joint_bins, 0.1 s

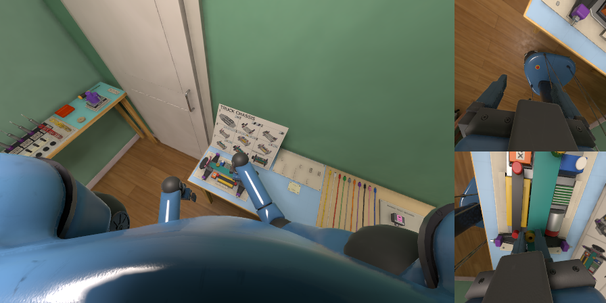R joints -31 4 91 0 -95 -55, 405 -18 890, 0 0 -100, 100 -6 0, 20. L joints 11 -29 122 0 -93 -11, 255 250 904, 0 0 -100, 0 -100 0, 94. Torso joints 818. Base. Camera 96 7 1727, 49 5 -87, 11 -99 0

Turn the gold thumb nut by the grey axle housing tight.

128 128 128 128 128 175 0 128 128 128 128 128 128 255 128 128 128 128
